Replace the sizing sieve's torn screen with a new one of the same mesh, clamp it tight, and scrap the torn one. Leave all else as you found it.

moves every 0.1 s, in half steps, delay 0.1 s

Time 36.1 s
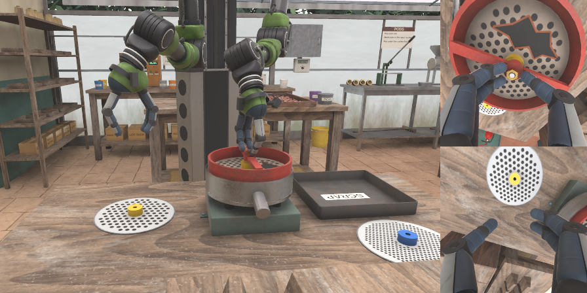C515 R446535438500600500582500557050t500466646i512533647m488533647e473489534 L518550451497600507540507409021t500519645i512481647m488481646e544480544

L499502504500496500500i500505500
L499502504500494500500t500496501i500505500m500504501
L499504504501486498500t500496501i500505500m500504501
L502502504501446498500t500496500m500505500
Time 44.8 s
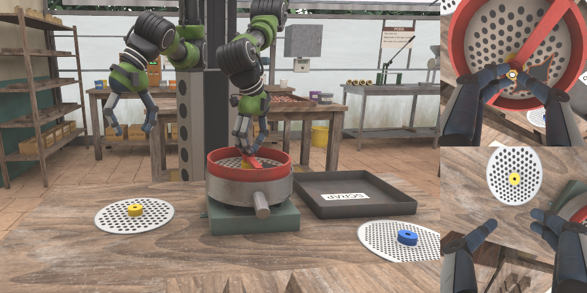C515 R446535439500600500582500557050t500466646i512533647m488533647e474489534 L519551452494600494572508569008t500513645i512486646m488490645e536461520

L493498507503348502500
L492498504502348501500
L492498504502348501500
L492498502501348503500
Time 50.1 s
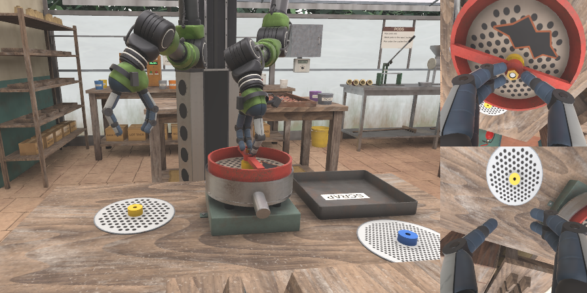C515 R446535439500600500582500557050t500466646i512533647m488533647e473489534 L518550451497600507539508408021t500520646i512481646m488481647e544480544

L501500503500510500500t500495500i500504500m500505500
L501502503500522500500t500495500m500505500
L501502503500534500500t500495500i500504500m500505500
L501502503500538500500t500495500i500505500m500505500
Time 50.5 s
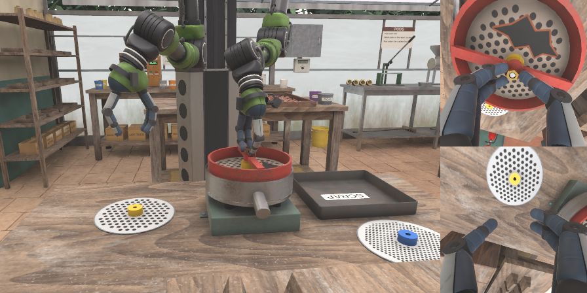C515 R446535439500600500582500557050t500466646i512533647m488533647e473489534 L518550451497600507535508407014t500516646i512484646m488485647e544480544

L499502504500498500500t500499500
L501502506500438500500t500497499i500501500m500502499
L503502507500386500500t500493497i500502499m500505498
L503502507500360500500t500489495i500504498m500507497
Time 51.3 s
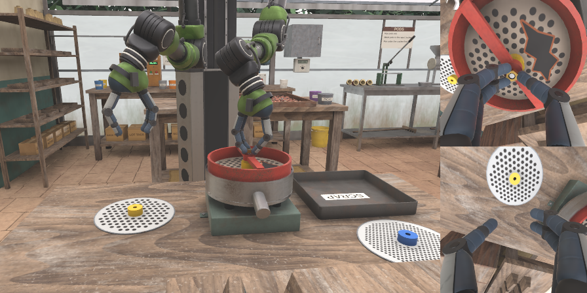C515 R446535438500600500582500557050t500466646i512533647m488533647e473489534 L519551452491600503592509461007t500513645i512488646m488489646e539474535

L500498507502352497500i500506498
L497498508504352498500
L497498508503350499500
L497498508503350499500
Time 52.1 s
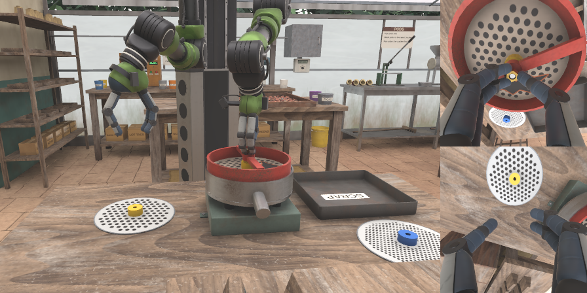C515 R446535439500600500582500557050t500466646i512533647m488533647e473489534 L518551452498600492523508597007t500513645i512489646m488490646e538456515

L496498502502352501500
L497498501502352501500
L497498501502352501500
L499498502499352502500
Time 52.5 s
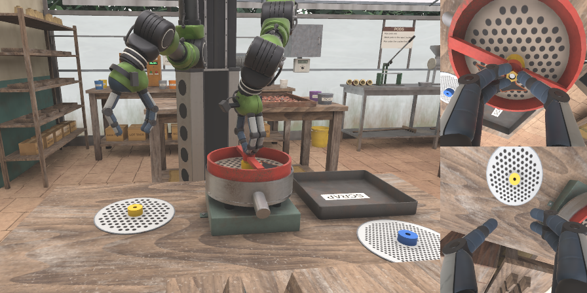C515 R446535439500600500582500557050t500466646i512533647m488533647e473489534 L518551452505600494441508580007t500513645i512489646m488490646e544465521

L500498500499352502500
L501498498499352502500
L503500499500352500500
L503500499498354499500
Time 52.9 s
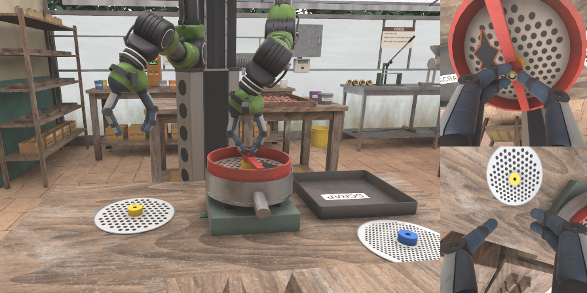C515 R446535439500600500582500557050t500466646i512533647m488533647e473489534 L517550452508600500400508506007t500513645i512488646m488490646e548475534

L503500499498356499500
L503498502498362499500
L502498501497388501500
L502498501497432501500
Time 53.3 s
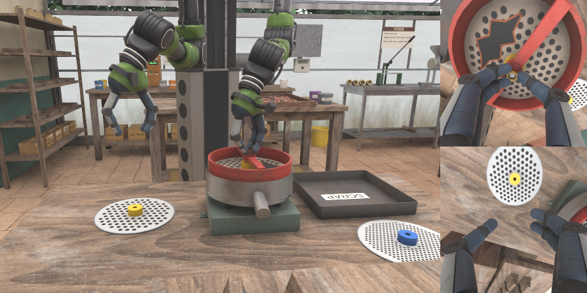C515 R446535439500600500582500557050t500466646i512533647m488533647e473489534 L517550452505600507430508429007t500513645i512488646m488490646e549481543

hold
Lt500490496i500505498m500505498
L502500504499498497500t500489496i500506498m500506498
Li500507497m500506497
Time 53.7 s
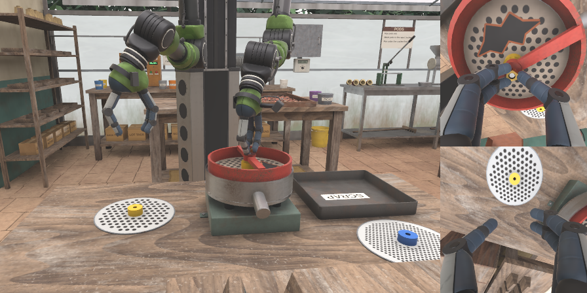C515 R446535439500600500582500557050t500466646i512533647m488533647e473489534 L518550451502600507454507411007t500513645i512488646m488490646e548482546

Lm500507497
hold
L502498504500504500500t500494498i500503499m500503499
L502496504500512500500t500499500i500500501m500500501
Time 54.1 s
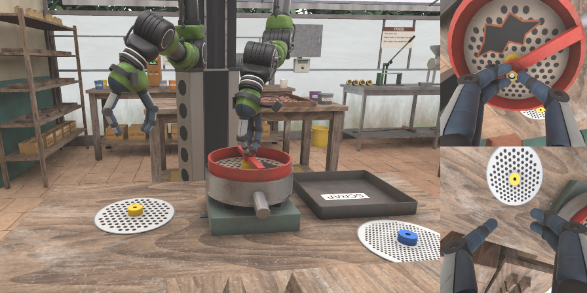C515 R446535439500600500582500557050t500466646i512533647m488533647e473489534 L518550451503600507454507411007t500513645i512488646m488490646e548482546

L499496504500524500500t500501500i500498500m500498500
L499496504500536500500t500503500i500497500m500497500
L499498504500562500500t500504500i500496500m500496500
L499498504500596500500t500505500i500494500m500493500
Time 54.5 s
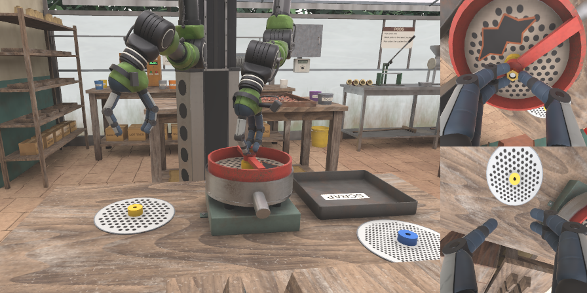C515 R446535439500600500582500557050t500466646i512533647m488533647e473489534 L518550452504600506441507419012t500516646i512486646m488487646e548482545

L499498504500626500500i500496500m500494500
L498498503500640500500
L498496503499644502500
L498496503499646502500
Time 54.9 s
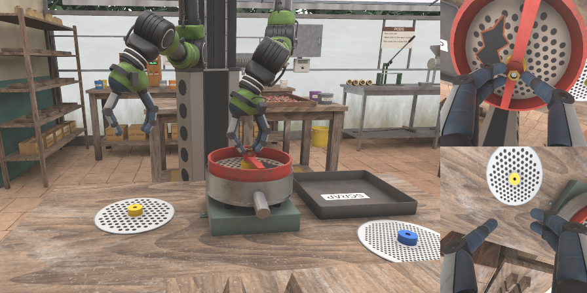C515 R446535439500600500582500557050t500466646i512533647m488533647e473489534 L518550452508600502403508478022t500520646i512481646m488481647e549479539

L499496504499646502500
L501496506501646503500
L503498507502644501500
L503498507502644501500
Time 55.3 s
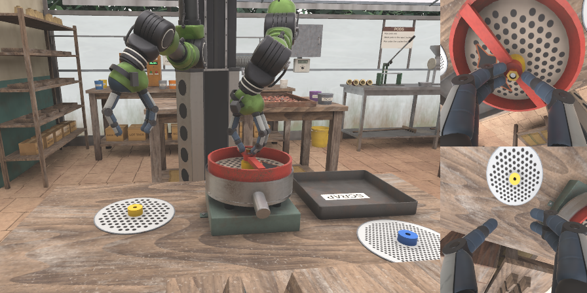C515 R446535439500600500582500557050t500466646i512533647m488533647e473489534 L518550452506600495420508559022t500520646i512481646m488481647e547471528

L501498506500644500500
L501496506500646500500
L502496504500646500500
L502496504502646501500
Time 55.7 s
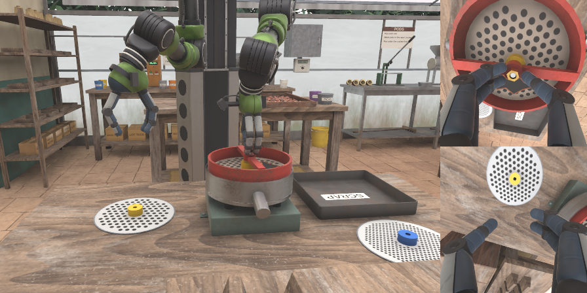C515 R446535438500600500582500557050t500466646i512533647m488533647e473489534 L518550452500600492493508599022t500520646i512481646m488481647e541460517

L502496504500644500500
L502498504501644498500
L503498502498644499500
L503498502499646497500
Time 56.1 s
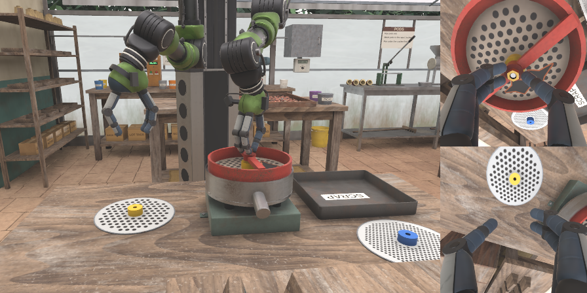C515 R446535439500600500582500557050t500466646i512533647m488533647e473489534 L518550452493600495571508570022t500520646i512481646m488481647e536459518

L503498502498646499500
L502498501498644499500
L502498501498644499500
L501498503498644499500
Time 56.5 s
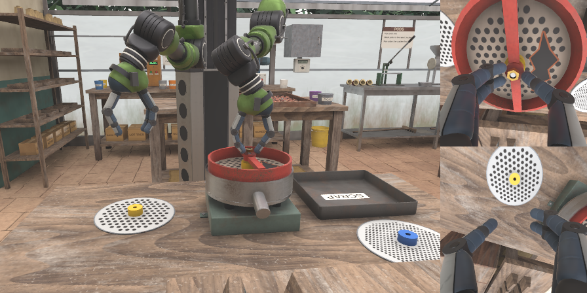C515 R446535439500600500582500557050t500466646i512533647m488533647e473489534 L518550452491600501599509492022t500520646i512481646m488481647e537469529

L501498503498646499500
L499498502498646499500
L500498500497620498500
L500498500496572499500
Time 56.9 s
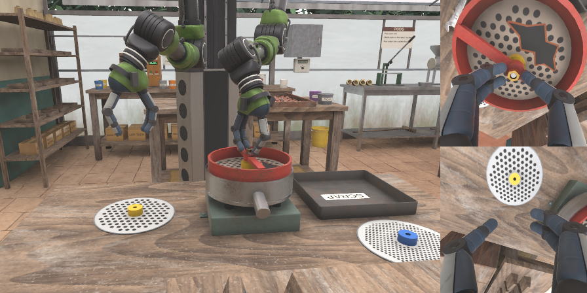C515 R446535439500600500582500557050t500466646i512533647m488533647e473489534 L518550452495600508559509420022t500520646i512481646m488481647e542478540

L502498501497530501500
hold
hold
hold
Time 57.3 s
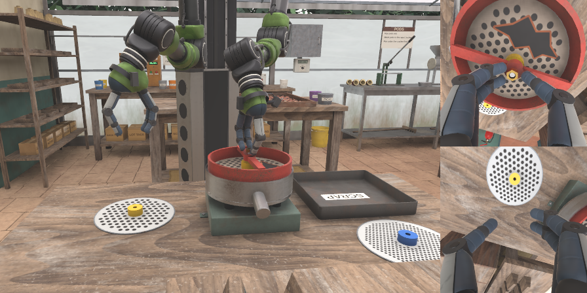C515 R446535438500600500582500557050t500466646i512533647m488533647e473489534 L518550451497600507540508409022t500520646i512481646m488481647e544480544

L502500504500494500500t500494500i500504500m500505500
L502502504500488500500
L502502504500484500500t500494500i500504500m500505500
L501502503500476500500t500495500i500505500m500505500
L501500506500440500500t500499500m500501500
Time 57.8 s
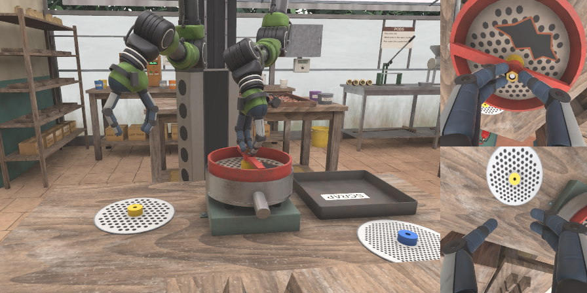C515 R446535439500600500582500557050t500466646i512533647m488533647e473489534 L519550452496600507545508411013t500515646i512485646m488485647e543480543

L501500506500400500500t500498499i500502500
L503500507501370498500t500494498i500501499m500504499
L503500507501358498500t500490496i500504498m500507497
L500498507501354498500t500487495i500506497m500509497
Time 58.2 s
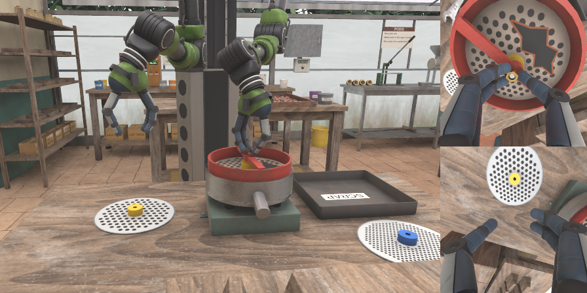C515 R446535439500600500582500557050t500466646i512533647m488533647e473489534 L519550452493600504581508442011t500515646i512487646m488486647e540476538

L499498509501354498500m500508497
L497498508501354498500
L498496506503354499500i500506498
L498496506502354501500
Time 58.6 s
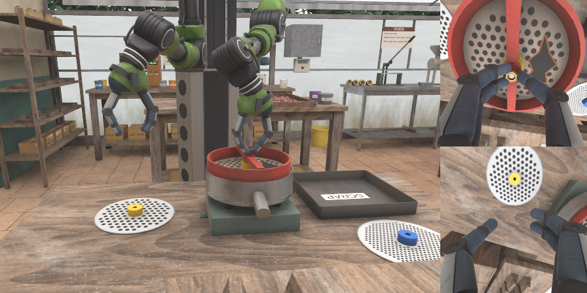C515 R446535439500600500582500557050t500466646i512533647m488533647e473489534 L519551452492600497597508524007t500512645i512488645m488488646e536467526

L498496506502354501500
L497496505502356501500
L498496503502354501500
L496496502501354503500
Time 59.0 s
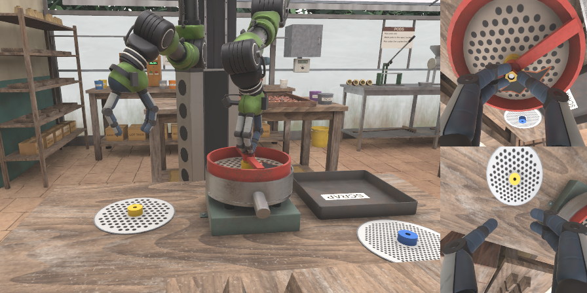C515 R446535439500600500582500557050t500466646i512533647m488533647e473489534 L518551453497600493545508589007t500512645i512488646m488488646e537458516

L497496501499354502500
L497496501499354502500
L498498499499354502500
L498498499498352503500
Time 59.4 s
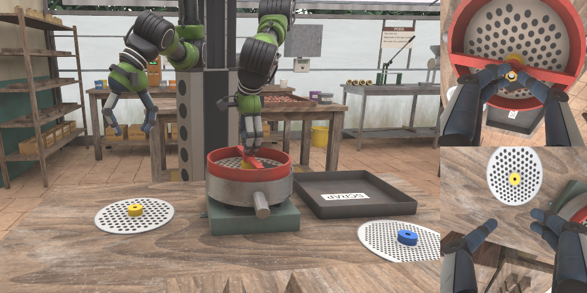C515 R446535439500600500582500557050t500466646i512533647m488533647e473489534 L518550453504600493463508592007t500513645i512488646m488488646e542462519

L500498500498352503500
L501498498498352503500
L501496498498362503500
L501494498498402503500
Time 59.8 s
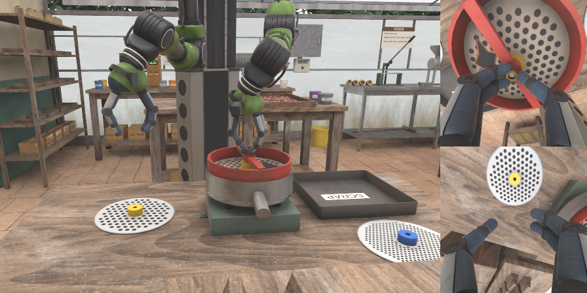C515 R446535439500600500582500557050t500466646i512533647m488533647e473489534 L517550452508600498405508531007t500512645i512488646m488489646e547473530

L502490501496448502500
L503484502497482501500
L502476504497494501500
L503454502499492502500
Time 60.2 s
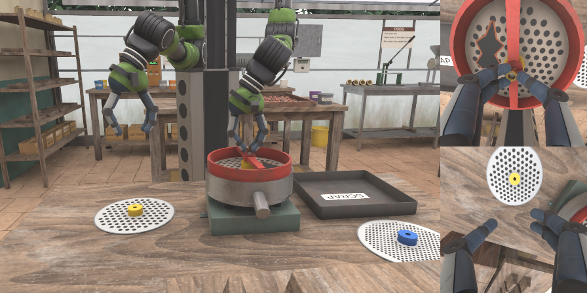C515 R446535438500600500582500557050t500466646i512533647m488533647e473489534 L517549452507600501401507489006t500512645i512488646m488489646e549477537

R505498503 L508434503499484502500t500493497i500504498m500504498
R526498508 L543426504499470502500
R553498514500502500500 L584434507499456502500i500505498
R594498521 L624458512499446502500i500506498m500505498
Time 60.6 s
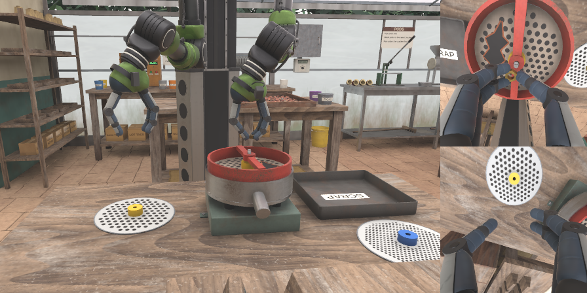C515 R447535439500600500582500557050t500466646i512533647m488533647e473489534 L519540452506600502402507480007t500511645i512487646m488488646e550479540

R626498527500504500500 L646478515498444503500t500493497i500507498m500506498
R648500533 L655494516498444503500t500492497i500508498m500507498
R656500533500504500500 L656498514498444503500i500507498m500506498
R659500535 L656500514499444502500t500494498i500506498m500505498
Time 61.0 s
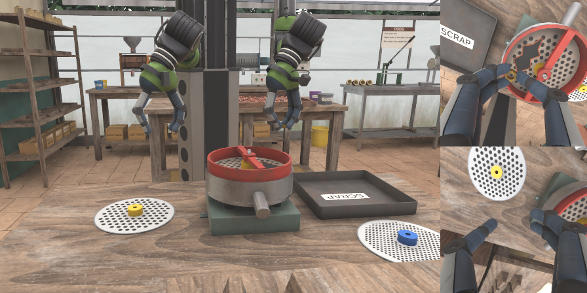C515 R466535442500600500583500556050t500466646i512533647m488533647e468489537 L542535454503600502413504450007t500511645i512487646m488488646e558483548

R660500533501504498500 L656500514497444501500t500493497i500507497m500506497
R660498533501504498500 L656498514497444501500i500506498m500505498
R660502533501504498500 L653500514497444501500t500493497
R648522533501504498500 L648498516497446501500t500492497i500506498m500506498
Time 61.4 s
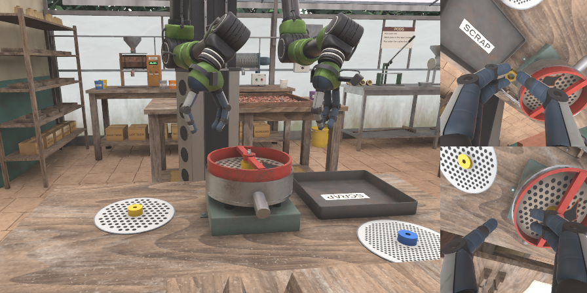C515 R493535447499600499584501554050t500466646i512533647m488533647e463490530 L569535455501600502435502424007t500512645i512487646m488488646e565485552

R627544529501504498500 L634498514497450501500t500494498i500505498m500505499
R583564519 L607498513497462501500t500493497i500506497m500505498
R541570510 L576498509498472499500t500494498i500506498
R511552505 L542498506m500505498
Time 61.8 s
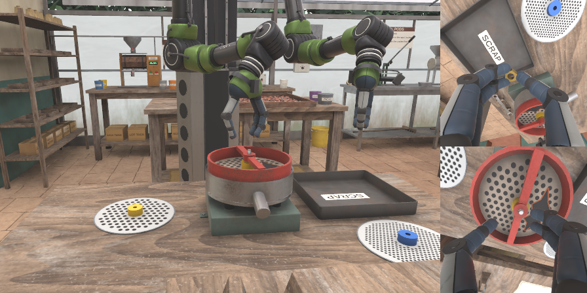C515 R516541451499600499585501552050t500466646i512533647m488533647e469491520 L593535457499600501460500408007t500512645i512487646m488488646e570485554

R501528503 Li500505498
hold
hold
hold
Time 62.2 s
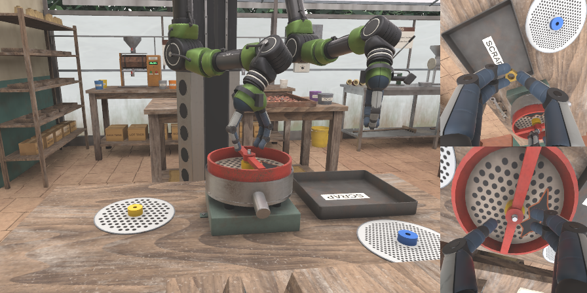C515 R517548452499600500585501552050t500466646i512533647m488533647e469491520 L598535458500600500466500406007t500512645i512487646m488488646e572485554

L499500502
hold
L497500501
hold
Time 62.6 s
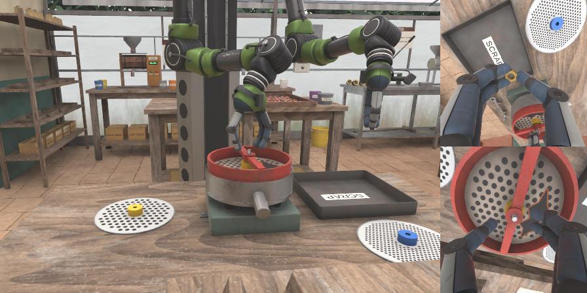C515 R518548452500600500585500552050t500466646i512533647m488533647e469491519 L598535457500600500466500406007t500512645i512487646m488488646e572485554

hold
L497498501
hold
hold
hold
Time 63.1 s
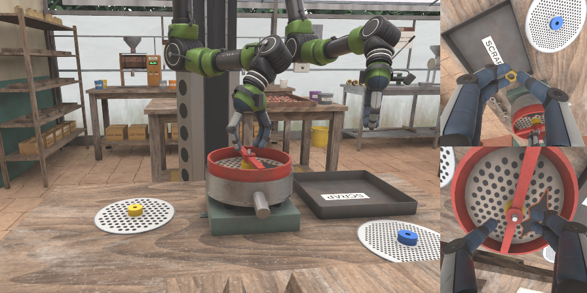C515 R518548452500600500585500552050t500466646i512533647m488533647e469491520 L598535457500600501466500406007t500512645i512487646m488488646e572485554

R499524502t500503500i500498500m500498500
R499550502t500506499i500496499m500495499
R499564502t500501500i500499500m500499500
R499560502
R499538502t500497500
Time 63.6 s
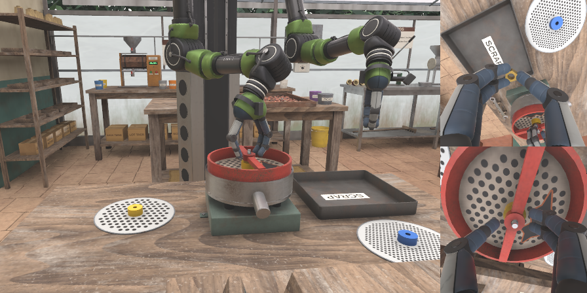C515 R518554452500600500585500552043t500470645i512531646m488530646e470491519 L598535457500600500466500406007t500512645i512487646m488488646e572485554

hold
R499504502t500499500
hold
hold
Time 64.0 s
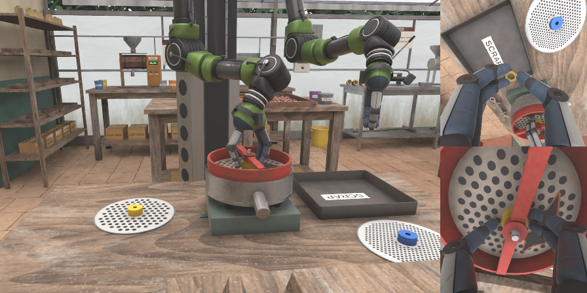C515 R518560452500600500585500552047t500467645i512531647m488531647e470491519 L598535457500600501466500406007t500512645i512487646m488488646e572485554

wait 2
R501500503t500505500i500495500m500495500
R501504503
Rt500505500i500495500m500495500
Rt500505500i500495500m500495500
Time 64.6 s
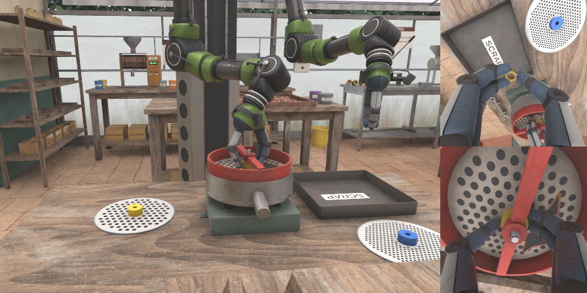C515 R518560452500600500585500552040t500471645i512528647m488528647e470491519 L598535457500600501466500406007t500512645i512487646m488488646e572485554

Rt500505500i500495500m500495500
Rt500505500i500495500m500495500
Rt500504499i500497499m500496499
Rt500515495i500489497m500489497
R497496501t500524489i500481493m500481493
R499492502t500527488i500479492m500479492
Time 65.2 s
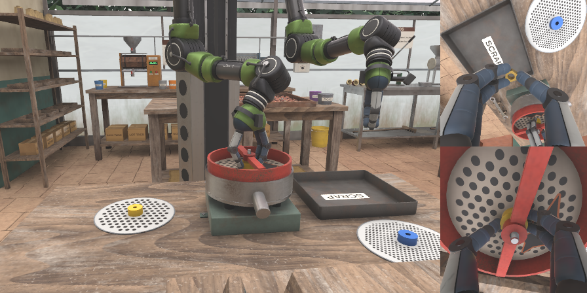C515 R518560452500600500585500552031t500476645i512524646m488524647e470491519 L598535457500600501466500406007t500512645i512487646m488488646e572485554

R499488502i500478493m500478492
Ri500478492
R500486500
Rm500478492
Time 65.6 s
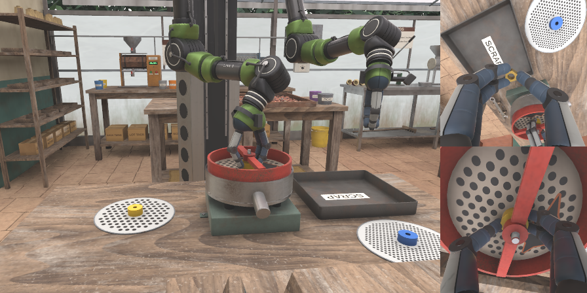C515 R517560452500600500585500552029t500477644i512523646m488523647e470491519 L598535457500600501466500406007t500512645i512487646m488488646e572485554

hold
hold
R501488503
R499488504
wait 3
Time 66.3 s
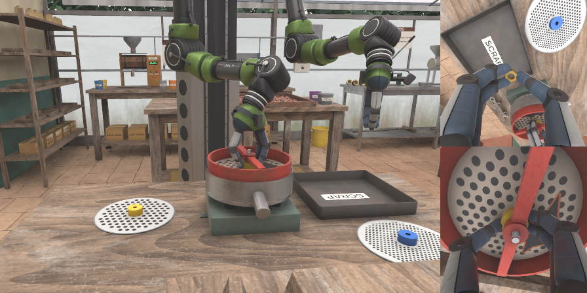C515 R517560452500600500585500552029t500477644i512523646m488523646e470491519 L598535457500600501466501406007t500512645i512487646m488488646e572485554

R498492506
hold
hold
R499488502
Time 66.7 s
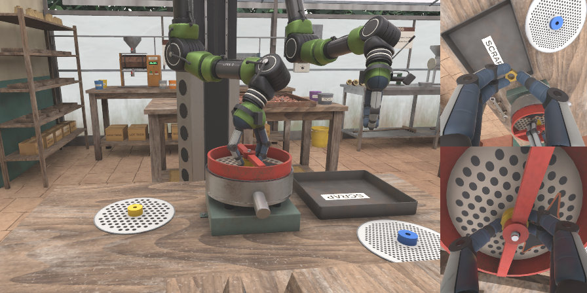C515 R517559452500600500585500552029t500477644i512523646m488523646e470491519 L598535457500600501466500406007t500512645i512487646m488488646e572485554

R502480501
R502468501
R501464503
R499466502
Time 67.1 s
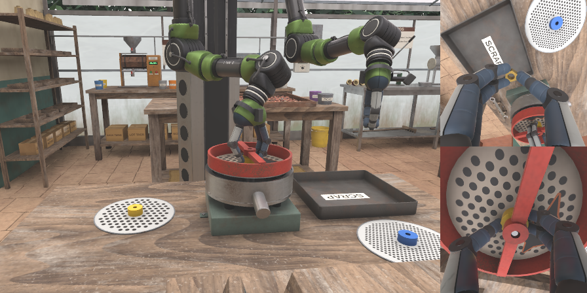C515 R518556452500600500585500552029t500477644i512523646m488523646e469491519 L598535457500600501466500406007t500512645i512487646m488488646e572485554

hold
R499488502
hold
hold
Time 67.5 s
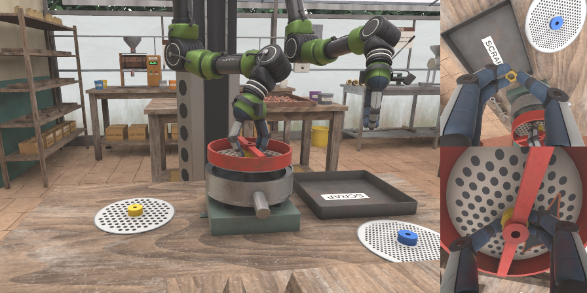C515 R518553452500600500585500552029t500477644i512523646m488523646e469491519 L598535457500600501466500406007t500512645i512487646m488488646e572485554

R501484503
R501470503
R501454503
R497442501
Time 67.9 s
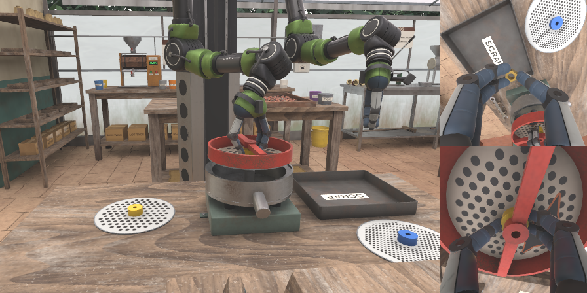C515 R518551452500600500585500552029t500477644i512523646m488523646e469491519 L598535457500600501466500406007t500512645i512487646m488488646e572485554

R489424491501498498500
R475412476501494498500
R446428443500490500500
R420458411500486500500
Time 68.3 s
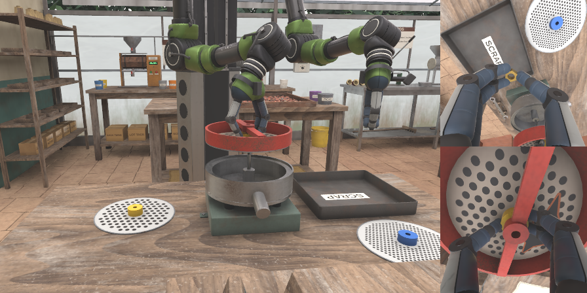C515 R515539449501600501584499554029t500477644i512523646m488523646e469491520 L598535457500600501466500406007t500512645i512487646m488488646e572485554

R400482389499486502500
R394492380499484502500
R391494378497484501500
R393496379497484501500
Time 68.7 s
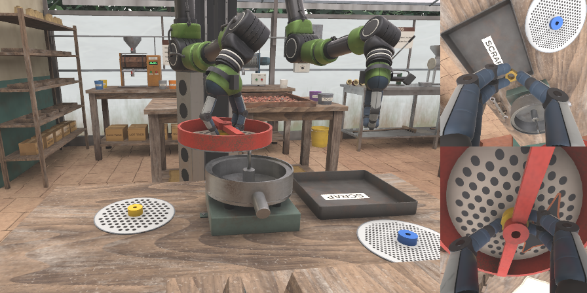C515 R499536431500600501579499561029t500477644i512523646m488523646e471491517 L598535457500600501466500406007t500512645i512487646m488488646e572485554

R392496381497486501500
R393498382497486501500
R395514383497484501500
R399536388497484501500
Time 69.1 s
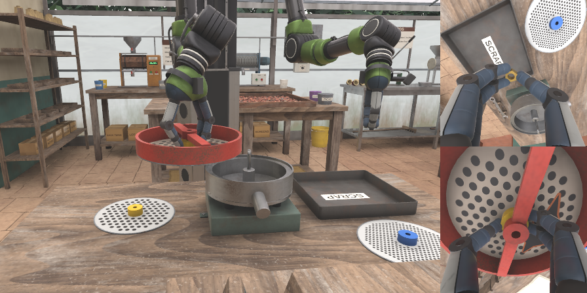C515 R480537410500600501574499568029t500477644i512523646m488523646e474490507 L598535457500600501466500406007t500512645i512487646m488488646e572485554

R414572405497484501500
R434604426497486501500
R460630455497486501500
R481646478497488501500
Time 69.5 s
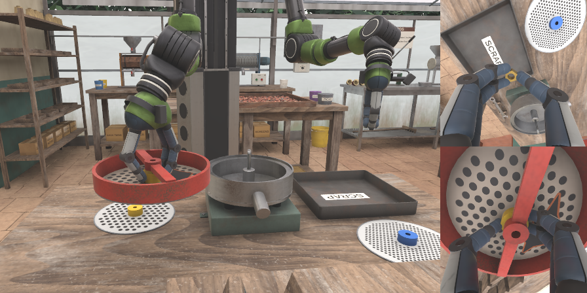C515 R466550394500600501567499574029t500477644i512523646m488523646e473488494 L598535457500600501466500406007t500512645i512487646m488488646e572485554

R496652495497490501500
R502652501498490499500
R503636502498492499500
R502616504498494499500t500525490
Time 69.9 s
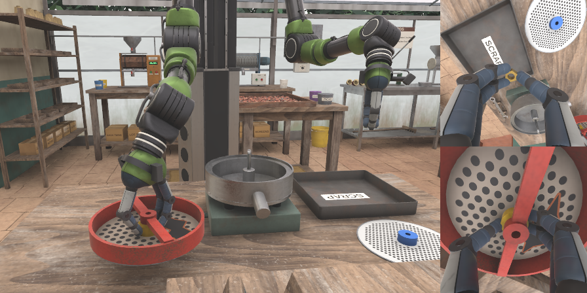C515 R464577392500600501562500578029t500477644i512523646m488523646e472485486 L598535457500600500466500406007t500512645i512487646m488488646e572485554

R504582505
R506552506
R504522505500498500500
L501498506
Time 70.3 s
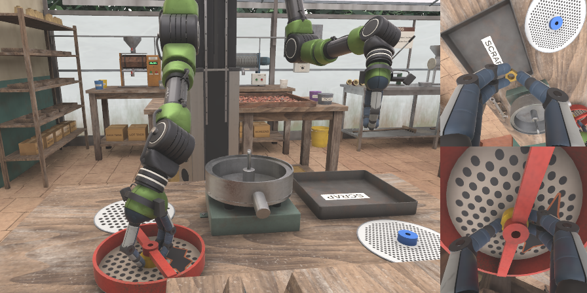C515 R464592392500600500561500579029t500477644i512523646m488523646e472479472 L598535457500600501466501406007t500512645i512487646m488488646e572485554

hold
hold
hold
R501496503t500519493i500483494m500483494
